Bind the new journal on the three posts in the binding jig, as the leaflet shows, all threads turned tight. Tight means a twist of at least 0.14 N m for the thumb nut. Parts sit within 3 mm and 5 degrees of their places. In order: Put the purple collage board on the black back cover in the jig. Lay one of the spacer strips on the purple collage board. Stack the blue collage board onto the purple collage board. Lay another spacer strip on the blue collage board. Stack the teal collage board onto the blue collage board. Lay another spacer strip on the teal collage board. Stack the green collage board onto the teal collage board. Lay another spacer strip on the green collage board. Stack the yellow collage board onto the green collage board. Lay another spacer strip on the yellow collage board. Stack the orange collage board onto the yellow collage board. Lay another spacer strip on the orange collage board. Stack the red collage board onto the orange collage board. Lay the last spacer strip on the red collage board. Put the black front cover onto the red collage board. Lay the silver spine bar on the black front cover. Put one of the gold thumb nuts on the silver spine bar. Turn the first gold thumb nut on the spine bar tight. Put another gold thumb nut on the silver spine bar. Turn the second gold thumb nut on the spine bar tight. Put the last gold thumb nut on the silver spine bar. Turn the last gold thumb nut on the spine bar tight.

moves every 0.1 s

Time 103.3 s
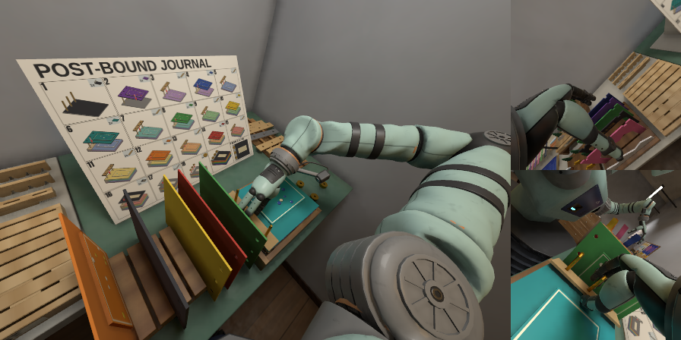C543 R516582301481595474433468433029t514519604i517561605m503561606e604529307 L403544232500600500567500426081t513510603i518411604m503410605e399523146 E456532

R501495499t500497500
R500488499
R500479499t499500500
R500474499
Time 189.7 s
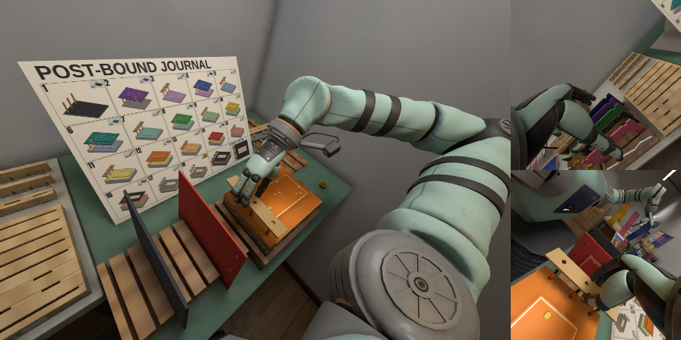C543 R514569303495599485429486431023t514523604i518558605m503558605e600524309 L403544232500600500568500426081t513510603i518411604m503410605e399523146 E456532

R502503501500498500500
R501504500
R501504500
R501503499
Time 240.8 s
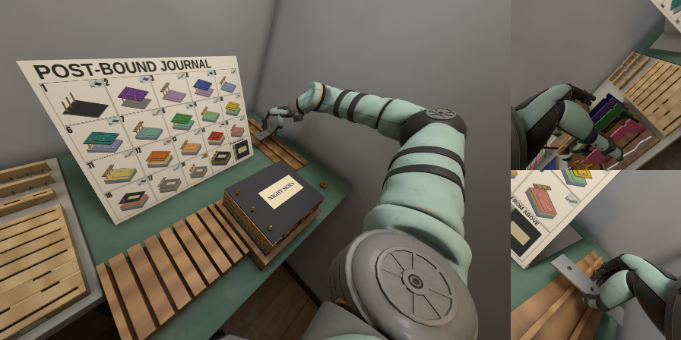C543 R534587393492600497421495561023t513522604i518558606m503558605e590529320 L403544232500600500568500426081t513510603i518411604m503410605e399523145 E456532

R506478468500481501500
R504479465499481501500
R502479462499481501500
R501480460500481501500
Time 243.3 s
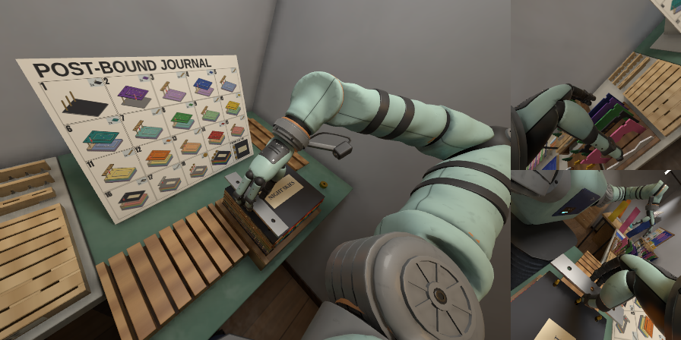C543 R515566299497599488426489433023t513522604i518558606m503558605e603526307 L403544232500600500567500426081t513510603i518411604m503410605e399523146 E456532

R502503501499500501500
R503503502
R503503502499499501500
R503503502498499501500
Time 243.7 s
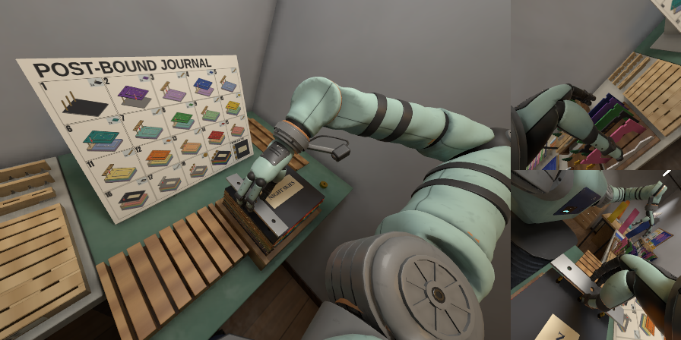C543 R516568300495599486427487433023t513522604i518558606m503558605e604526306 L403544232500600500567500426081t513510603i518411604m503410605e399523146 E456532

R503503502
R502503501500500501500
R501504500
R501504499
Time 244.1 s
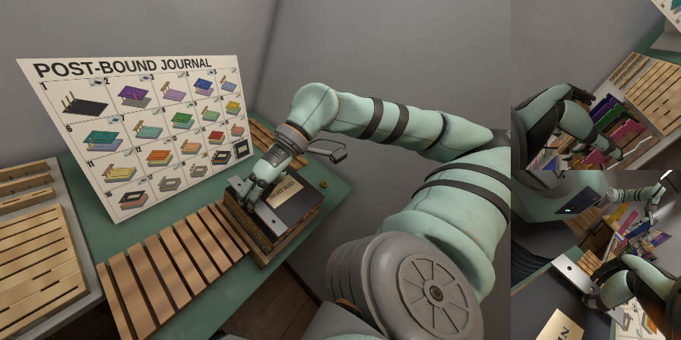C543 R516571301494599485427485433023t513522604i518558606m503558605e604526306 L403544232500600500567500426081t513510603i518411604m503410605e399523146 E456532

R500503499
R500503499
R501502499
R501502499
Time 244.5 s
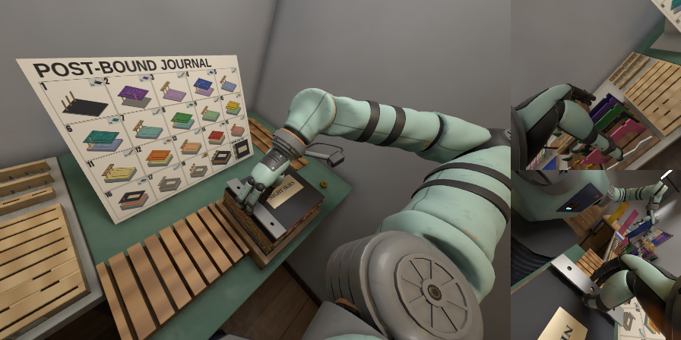C543 R516573301494599485427485433023t513522604i518558606m503558605e604526306 L403544232500600500567500426081t513510603i518411604m503410605e399523146 E456532

R501502499
R500501499
R500501499
R501501499
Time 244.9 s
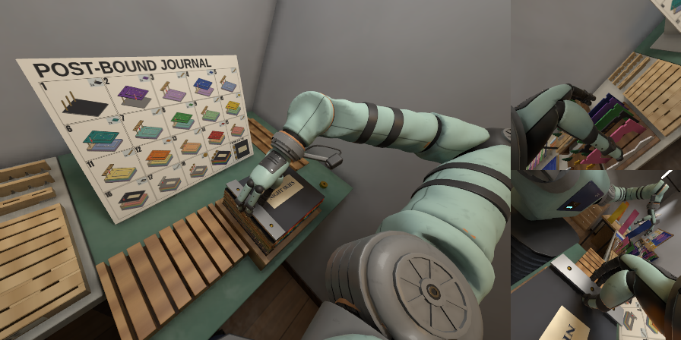C543 R516574301494599485427485433023t513522604i518558606m503558605e604526306 L403544232500600500567500426081t513510603i518411604m503410605e399523146 E456532

R501500500
hold
hold
Rt503517495
R500499499t501508498i500496499m500497499
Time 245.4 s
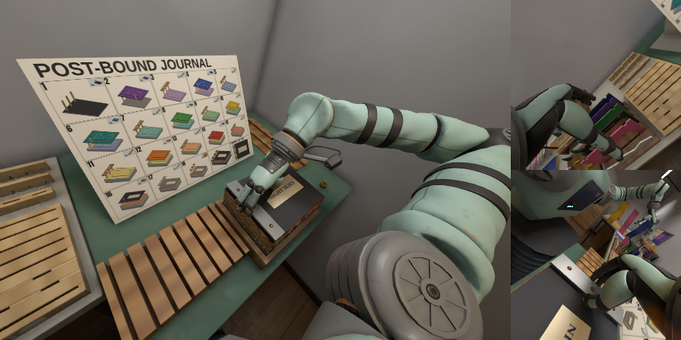C543 R516574301494599485427486433023t513523604i518558606m503558605e604526306 L403544232500600500567500426081t513510603i518411604m503410605e399523146 E456532

Rt499500500i500501500m500501500
Rt499499500
R501499499t499498500i500501500m500501500
Rt500497500i500502500m500502500
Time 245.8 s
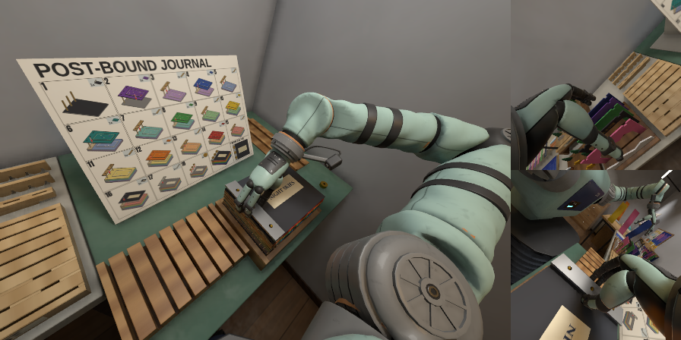C543 R516574301494599485427486433026t513521604i518560606m503560606e604526306 L403544232500600500567500426081t513510603i518411604m503410605e399523146 E456532

Rt500496500i500503500m500503500
hold
Rt500496500i500501500m500501500
R501498499m500499500
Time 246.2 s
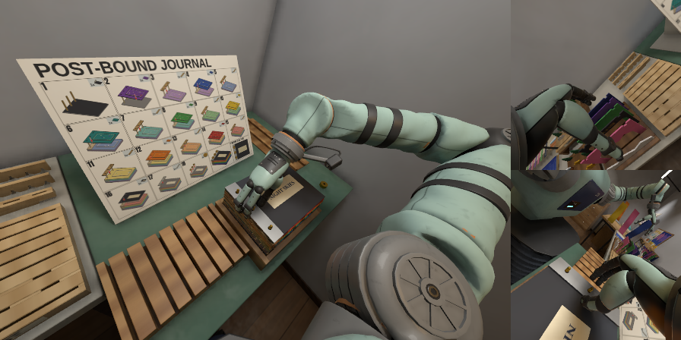C543 R516574301494599485427486433031t513519604i518563606m503563606e604526306 L403544232500600500567500426081t513510603i518411604m503410605e399523146 E456532

R501495499
R501489499
R500483499
R500480499t500501500i500499499
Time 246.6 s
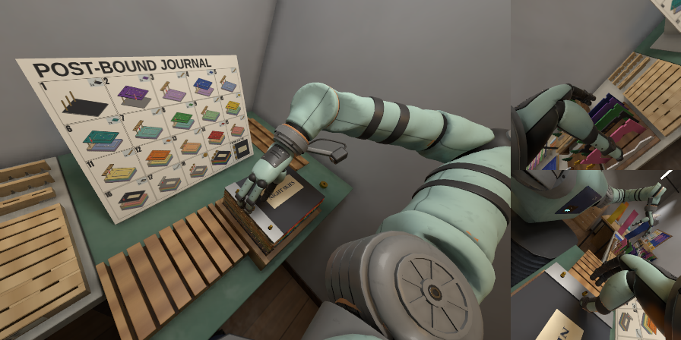C543 R516569301494599485427486433032t513517604i518563606m503561606e604526306 L403544232500600500567500426081t513510603i518411604m503410605e399523146 E456532

R501479499
R501484500
R500492500
hold
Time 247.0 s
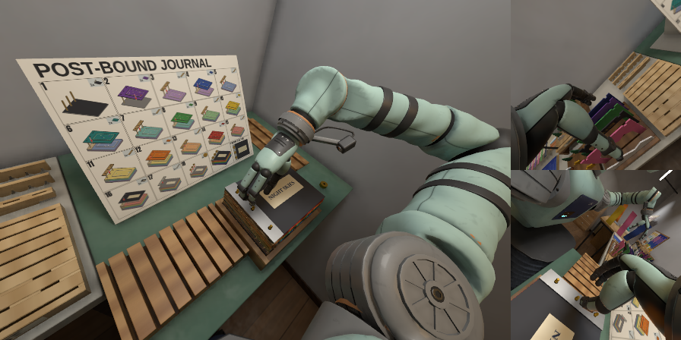C543 R516564301494599485427486433031t513518604i518562605m503561606e604526306 L403544232500600500567500426081t513510603i518411604m503410605e399523146 E456532

hold
B499500500
B491499499
B477497498
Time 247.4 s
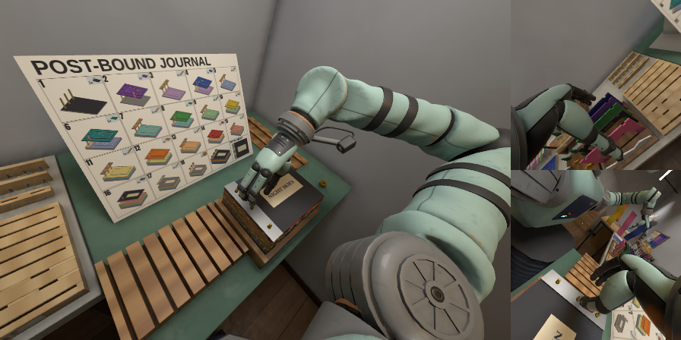C544 R517564300495599484427486433031t513518604i518562605m503561606e605525305 L403544232501600500567499426081t513510603i518411604m503410605e400523145 E456531

R504497496 B463495497
R506496495500500501500 B453494496
B446493496
B443493496
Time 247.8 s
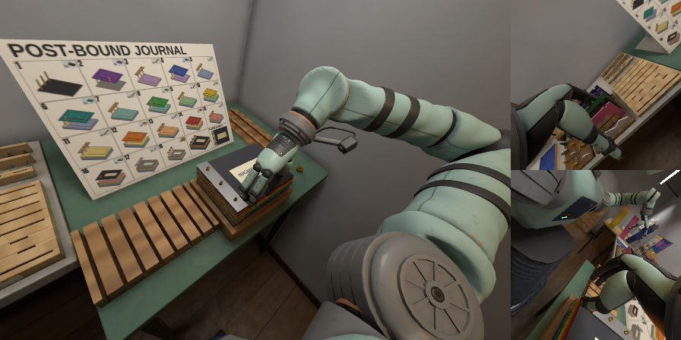C543 R517564300494599484427485433031t513518604i518562605m503561606e601526307 L403543231500600500568500426081t513510603i518411604m503410605e397523147 E456531

R499500501 B446493496
B454494496
B464495497
B477497498
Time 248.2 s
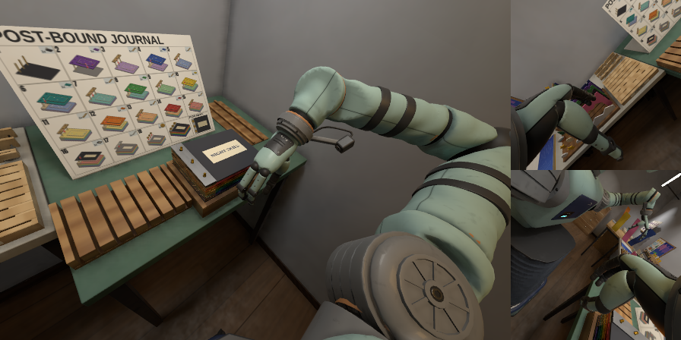C543 R516564301494599484427485433031t513518604i518562605m503561606e601526308 L402544232500600500568500426081t513510603i518411604m503410605e396524148 E456532

hold
hold
hold
hold
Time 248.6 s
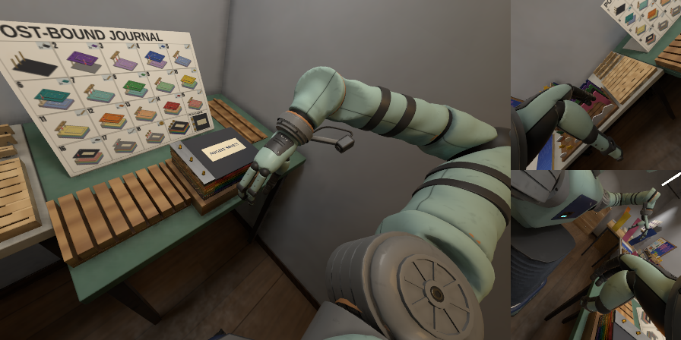C544 R516564301495599484427485433031t513518604i518562605m503561606e604526305 L403544232501600500567499426081t513510603i518411604m503410605e399523146 E456531

hold
hold
hold
hold
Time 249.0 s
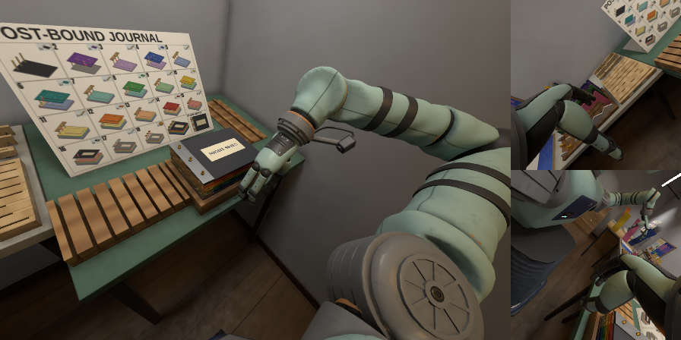C543 R516564301494599484427485433031t513518604i518562605m503561606e604526306 L403544232500600500568500426081t513510603i518411604m503410605e399523146 E456532

hold
hold
Rt500499501
Rt500495501i499505501m501495497
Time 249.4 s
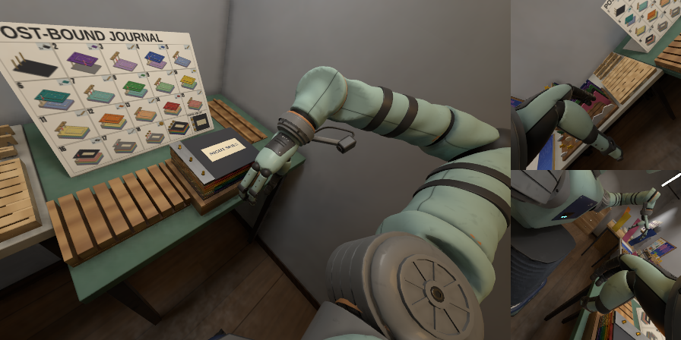C543 R516564301494599484427485433032t513517604i518562605m503561606e604526306 L403544232500600500567500426081t513510603i518411604m503410605e399523146 E456532

Rt499486502i497515502m501482485
Rt500478500i496522500m501478472
Rt500477498i496522497m501483466
Rm501492472
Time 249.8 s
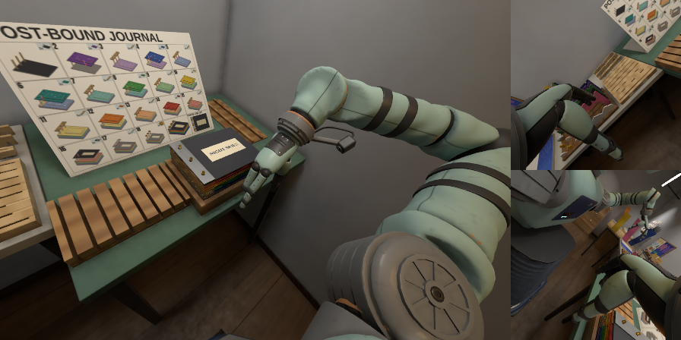C543 R516564301494599484427485433054t513495605i514585605m504538574e604526305 L403544232500600500567500426081t513510603i518411604m503410605e399523146 E456532

Rm501497488
Rm501498494
Rm500500497
hold
Rt500499500
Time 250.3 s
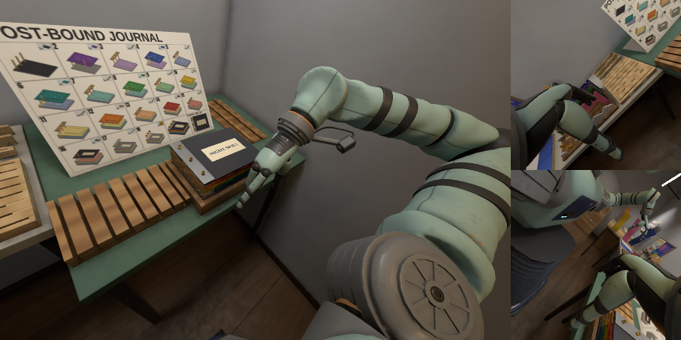C543 R516564301494599484427485433061t513490603i513589603m505537563e604526306 L403544232500600500567500426081t513510603i518411604m503410605e399523146 E456532

Rm500500499
Ri499498501
R502498504501493500500t500506501i499488502
R505496511502481500500t500511501i500482502
R509496521502469500500t500513501i500486501
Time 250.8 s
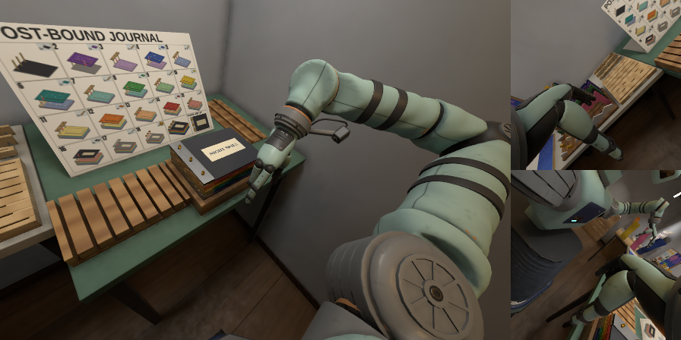C543 R518563305497599485442486420046t513497604i513575606m505537562e601525309 L403544232500600500568500426081t513510603i518411604m503410605e399523146 E456532

R512497531503460499500t500513500i500490500
R514499538504457500500t500512500i500496500
R515501543504457500500t500506500i500496500
R516504545504459500500t500505500i500496500
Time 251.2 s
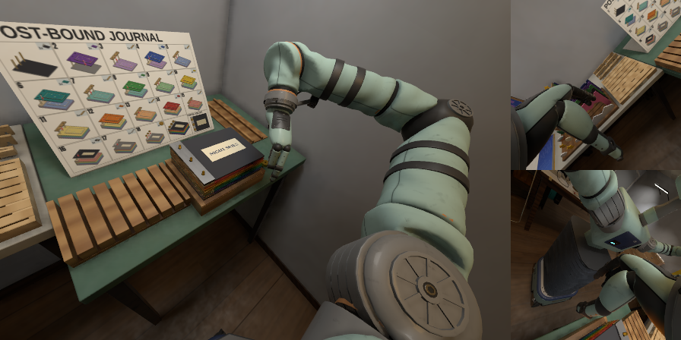C543 R525564322504599491501491400031t513509605i513569606m505537562e588524320 L403544232500600500567500426081t513510603i518411604m503410605e399523146 E456532

R515507545504462501500t500504500
R513511544503464501500e472494513
R511515543503464501500i500496500e472487509
R510519543503464501500t501509499i501490498m500500498e471484507
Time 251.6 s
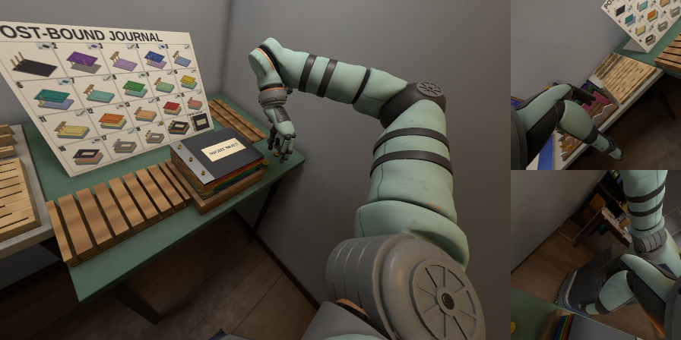C544 R530570342504600495553494415026t513512604i513565606m505537562e577522326 L403544232500600500567500426081t513510603i518411604m503410605e399523146 E456532

R509522542503465502500t500501500i500500499m501500500e474488506
R507525539503465502500i500503500m500500501
R504530534503464502500m500500501
R501529525502468503500
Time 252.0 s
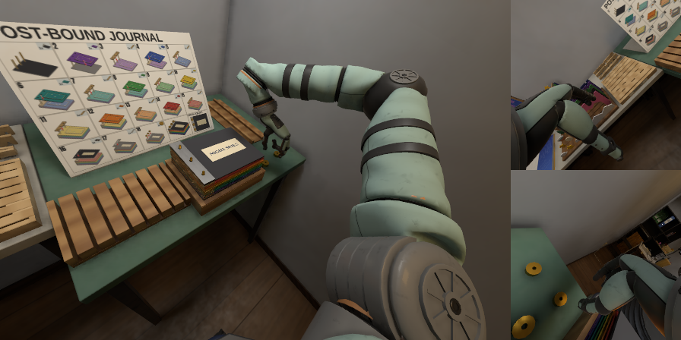C543 R532583358502600499588498453025t513514604i513565605m505537562e568520328 L403544232500600500567500426081t513510603i518411604m503410605e399523146 E456532

R499523516501475502500
R499513508501484501500
R500504502501493501500
hold
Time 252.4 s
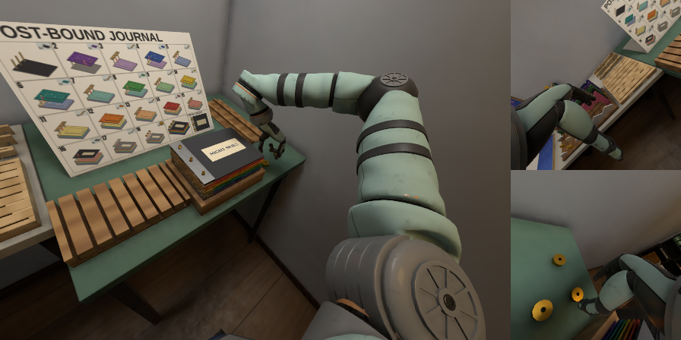C543 R532588361500600499596500471025t513513604i513566605m505537562e566522329 L403544232500600500567500426081t513510603i518411604m503410605e399523146 E456532

hold
hold
hold
R500510499501500500500t500503500i500497500
R499520500t500506500i500495500
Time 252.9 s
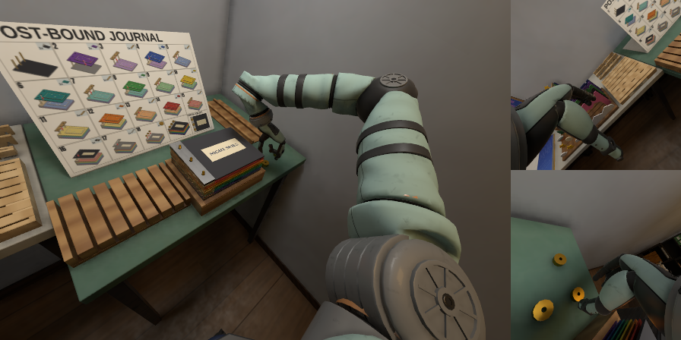C543 R531590362500600500596500471025t513514605i513565605m505537562e566523330 L403544232500600500567500426081t513510603i518411604m503410605e399523146 E456531

R499519500t500502500i500498500
R500514499t500505499i500495499
R500510499t500499500i500501500
R500506499i500501500
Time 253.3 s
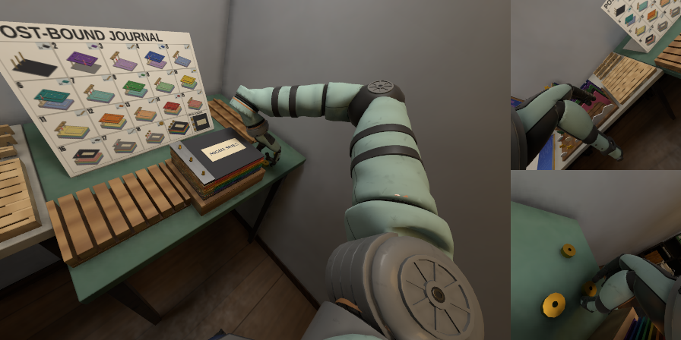C544 R531598362500600500596500471018t513518604i513561605m505537562e565526331 L403544232500600500567500426081t513510603i518411604m503410605e399523145 E456532

R501503499
hold
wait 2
Rt500504500i500496500
hold
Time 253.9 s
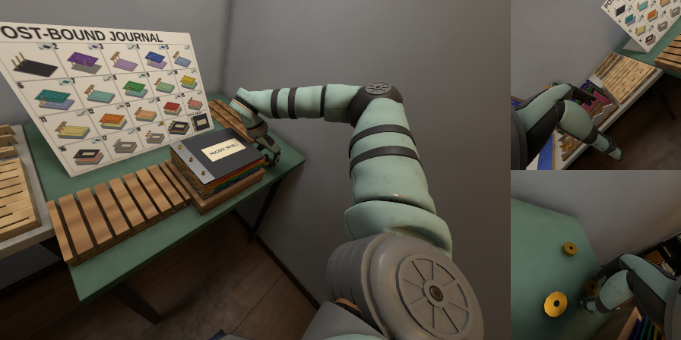C543 R531599362500600500596500471019t513518604i513562605m505537562e565527332 L403544232500600500567500426081t513510603i518411604m503410605e399523146 E456532

Rt500505500
Rt500505500i500495500
hold
Rt500505500i500495500
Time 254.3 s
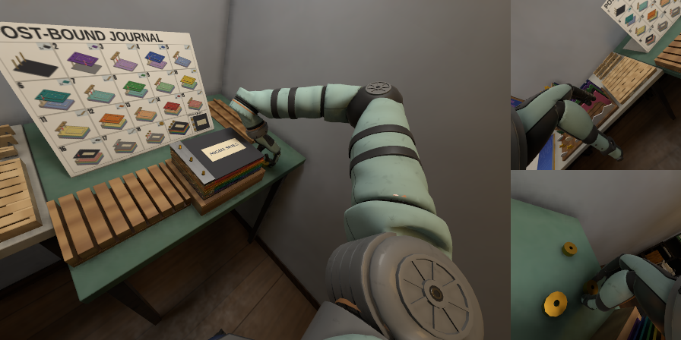C543 R531599362500600500596500471013t513522605i513558605m505537562e565527332 L403544232500600500567500426081t513510603i518411604m503410605e399523146 E456532

Rt500505500i500495500
Rt500505500i500494500
Rt500502499i500496499
Rt500507498i501491498m500500499
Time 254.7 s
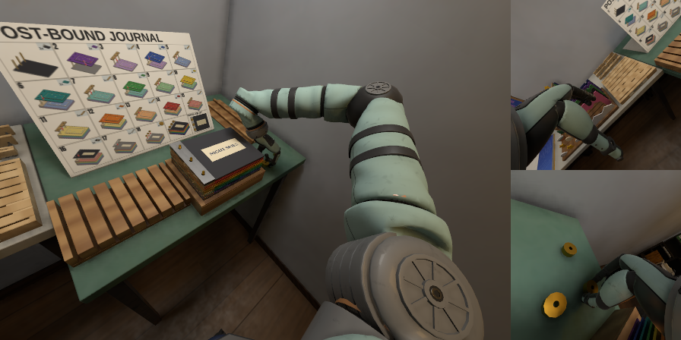C543 R531599362500600500596500471011t513523605i513557606m505537562e565527332 L403544232500600500567500426081t513510603i518411604m503410605e399523146 E456532

Rt501512496i502487496m500500497
Rt501514496i502486496
Ri502485495m500500497
Rm500500497
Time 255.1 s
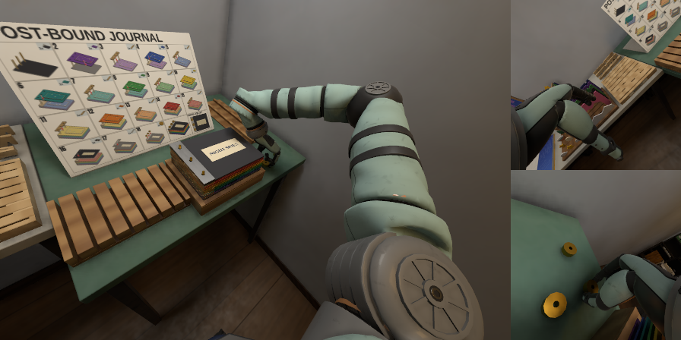C543 R531599362501600500596500471009t513525604i513556605m505537559e565527332 L403544232500600500567500426081t513510603i518411604m503410605e399523146 E456532

hold
Rm500500497
hold
R500490499
R500474499500498500500m500500498
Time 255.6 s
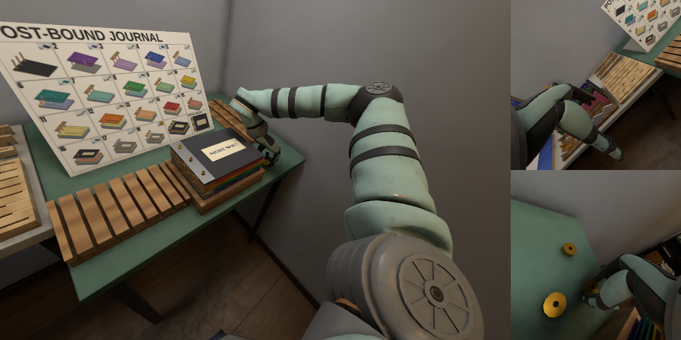C544 R531597362500600500596500471009t513524604i512556605m505537556e565526331 L403544232500600500567500426081t513510603i518411604m503410605e399523146 E456532

R498460497500493500500
R494451492500486500500
R487450486500480500500m500501498
R479455479500475500500
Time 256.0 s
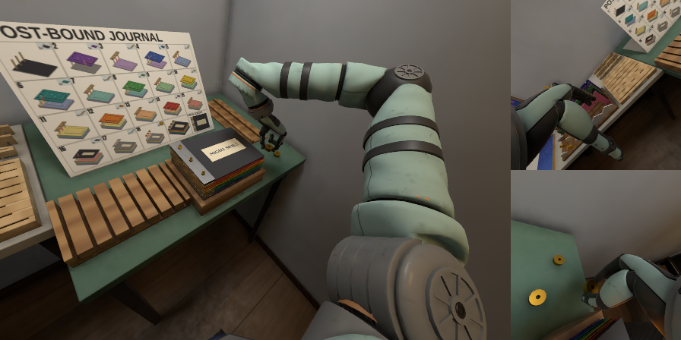C543 R528578359499600500600501490010t513524604i512556605m505537554e567517327 L403544232500600500567500426081t513510603i518411604m503410605e399523146 E456532

R472463473500473499500
R468472468500472499500
R465481464499471500500
R464487462499471500500
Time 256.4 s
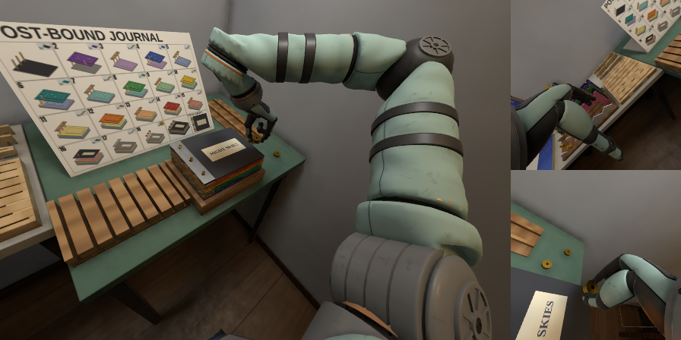C543 R514566345500600501594500533010t513524604i512556605m505538553e563508324 L403544232500600500567500426081t513510603i518411604m503410605e399523146 E456532

R463493461499470500500
R462497461499469500500
R463500461499467500500
R465504462499463501500
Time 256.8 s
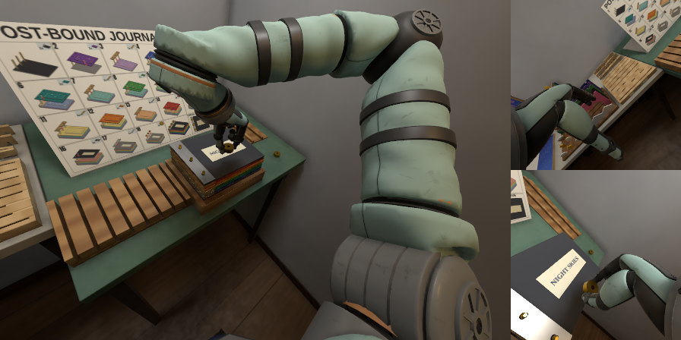C543 R497565329501600501569499573010t513524604i512556605m505538553e552504324 L403544232500600500568500426081t513510603i518411604m503410605e399523146 E456532

R472505469499464501500
R483504480499470501500
R492503490499480501500
hold
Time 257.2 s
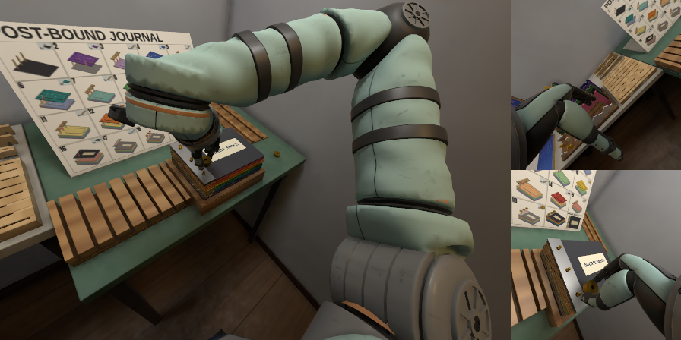C543 R489567320500600501531499595010t513524604i512556605m505538553e548504324 L403544232500600500567500426081t513510603i518411604m503410605e399523146 E456532

R500500499499498500500
hold
hold
R501502499
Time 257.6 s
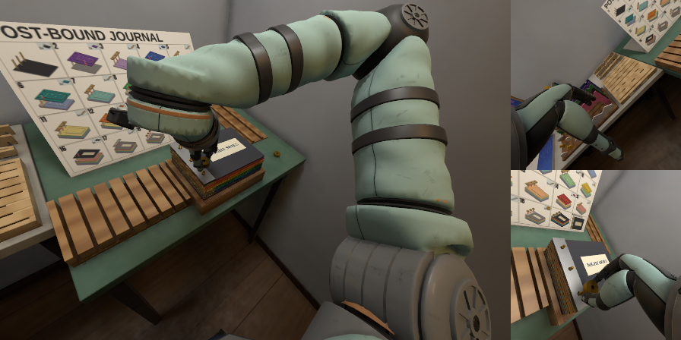C543 R488567319500600500529500596010t513524604i512556605m505538553e548504324 L403544232500600500567500426081t513510603i518411604m503410605e399523146 E456532

R502505498500500501500
R502505499
R501504500
R501502499
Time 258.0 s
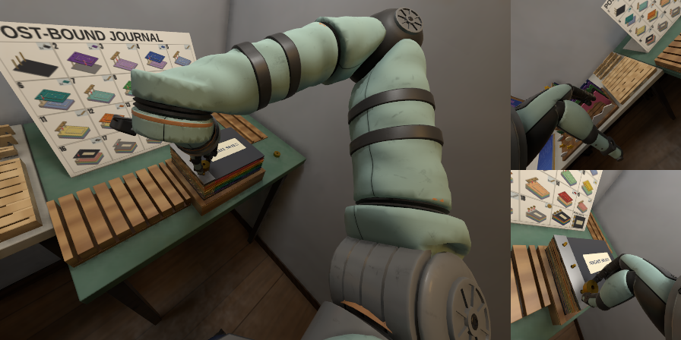C543 R488570319500600500529500596010t513524604i512556605m505538553e547505325 L403544232500600500567500426081t513510603i518411604m503410605e399523146 E456532

R501500499
hold
hold
Rt500514496
hold
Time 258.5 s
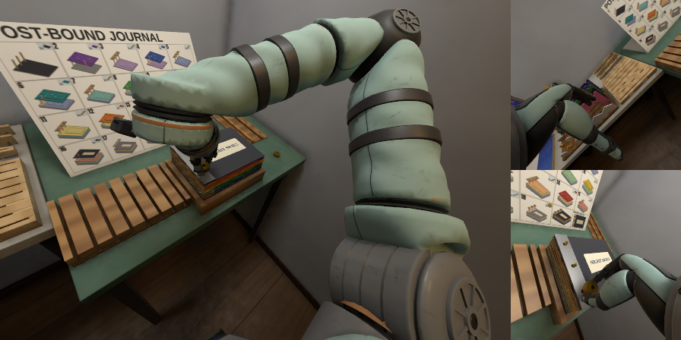C543 R488570319500600500529500596010t513524604i512556605m505538553e547505325 L403544232500600500567500426081t513510603i518411604m503410605e399523146 E456532

R502499500
hold
hold
R501498500
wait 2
R501499499
R501500499
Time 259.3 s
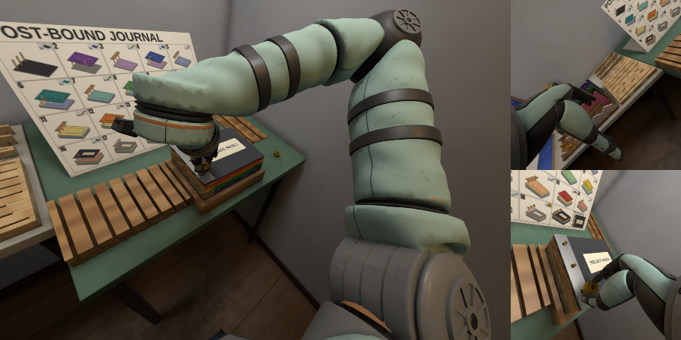C543 R489570319500600500529500596010t512524604i512556605m505538553e547505325 L403544232500600500567500426081t513510603i518411604m503410605e399523146 E456532

hold
R501501500
R501502500
R501502499
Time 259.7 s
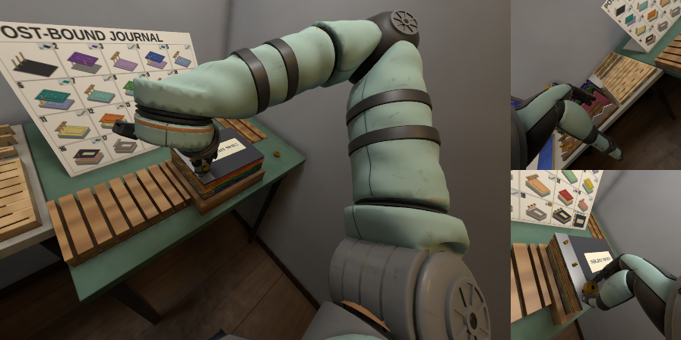C543 R489571319500600500529500596010t512524604i512556605m505538553e547506325 L403544232500600500567500426081t513510603i518411604m503410605e399523146 E456532

R501502499
R501502500
hold
hold
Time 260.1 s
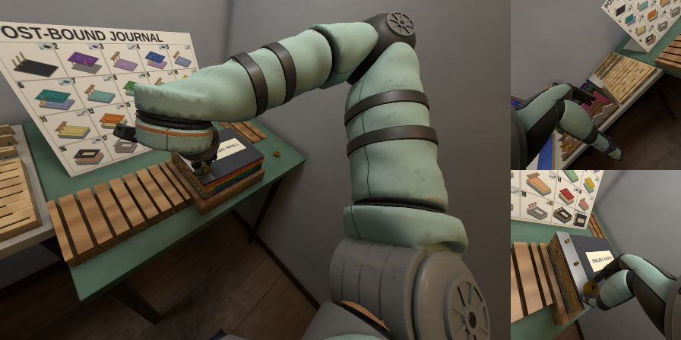C543 R489572319500600500529500596010t512524604i512556605m505538553e546506325 L403544232500600500567500426081t513510603i518411604m503410605e399523146 E456532

R501499500499522500500
R501499500499544500500
R500500500500552500500
R500500500500552500500
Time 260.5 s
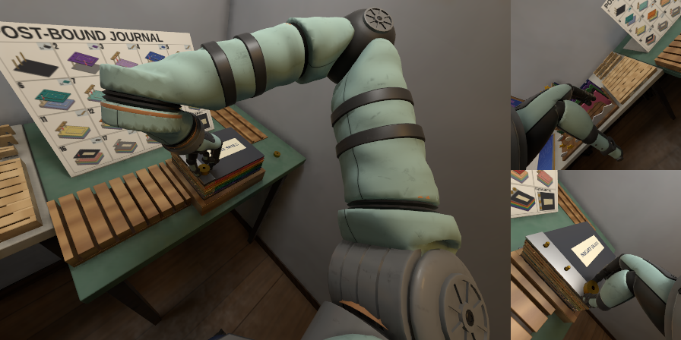C543 R488572319499600500574501568010t511524604i513555605m505538553e538507325 L403544232500600500568500426081t513510603i518411604m503410605e399523146 E456532

R501499499500552500500
R501499499500552499500
R501500500500552499500
R501500500500552500500
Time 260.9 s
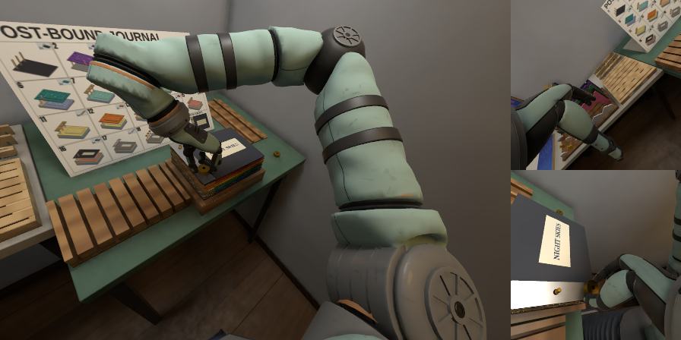C543 R488572319500600500600500495010t511524604i513556605m505538553e534514328 L403544232500600500567500426081t513510603i518411604m503410605e399523146 E456532

R501499500500552501500t503514496i502486497
R501499500500552500500e518531513
R501500500500552500500
R501500500500553501500
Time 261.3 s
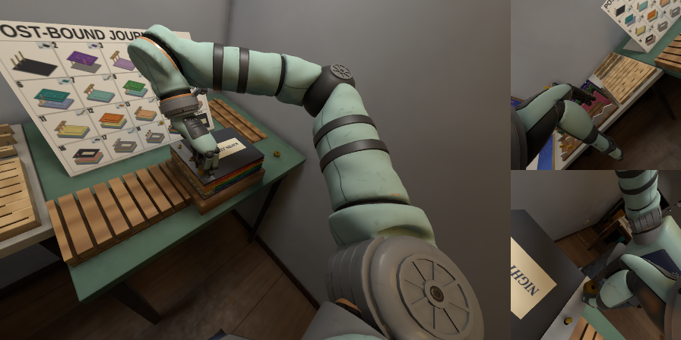C544 R488572319500600500566500425010t512524604i512556606m505538552e542527334 L403543232500600500567500426081t513510603i518411604m503410605e399523146 E456532

R502500500500553501500
R502500500500552501500
R501500501500552501500
R501500501500553501500
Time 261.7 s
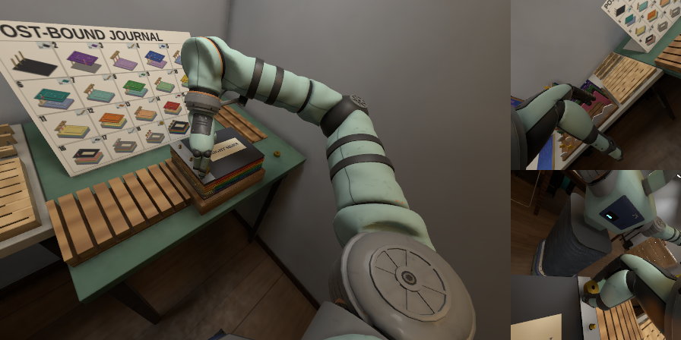C544 R488572319501600501493501400010t512524604i512556606m505538552e558537335 L403543232500600500567500426081t513510603i518411604m503410605e399523146 E456532

R502500500500553501500
R502500500500553501500
R501499500500553501500
R501499500500549502500
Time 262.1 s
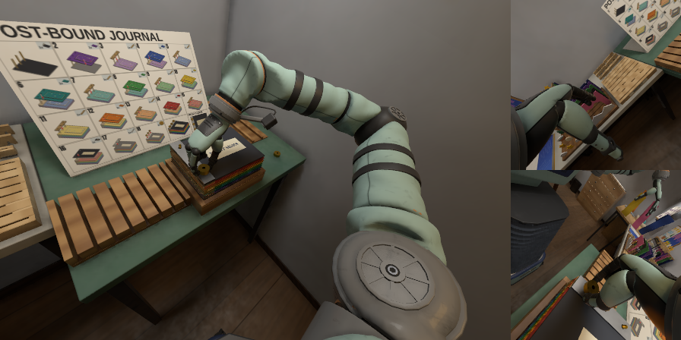C543 R488572319501600500423501436010t512524604i512556606m505538552e576535330 L403543232500600500567500426081t513510603i518411604m503410605e399523146 E456532

R501499500500530502500
hold
hold
hold
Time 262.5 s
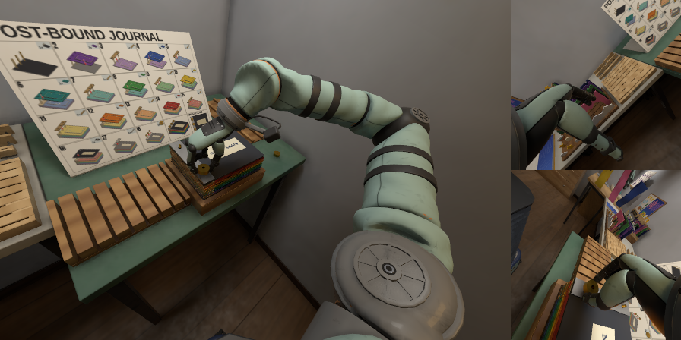C543 R488572319500600499409500459010t513524604i512556606m505538552e581533327 L403543232500600500567500426081t513510603i518411604m503410605e399523146 E456532

Rt502510497i502489497
R501500499501500500500t500504499i500496499
Rt500499500i500501500
R501499500500496500500t500499500i500501500
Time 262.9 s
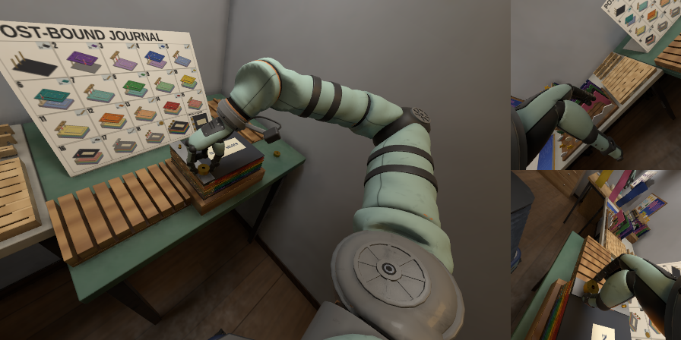C543 R488572319500600500409500459011t513523604i512557606m505538552e581533327 L403543232500600500567500426081t513510603i518411604m503410605e399523146 E456532

R501498500500478500500t500498500i500502500
R501497500501459500500t500497500i500502500
R500498499500450500500t500496500i500503500
R500498499500447500500t500497500
